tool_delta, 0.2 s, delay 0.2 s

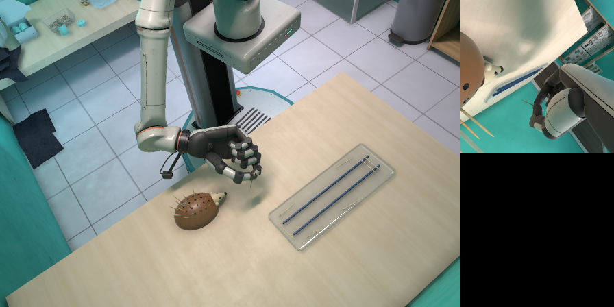R -31 838 473, 69 -4 -73, 68 39 62, 0, tips 25 59 155, 27 75 157, 9 62 100, -14 58 89, -30 56 80. Base. Camera 954, -9 83 55, 99 11 0

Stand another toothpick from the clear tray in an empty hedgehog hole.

R507477484534506502501t501505498i501496498m500500500r499500500l501500500 B500500500
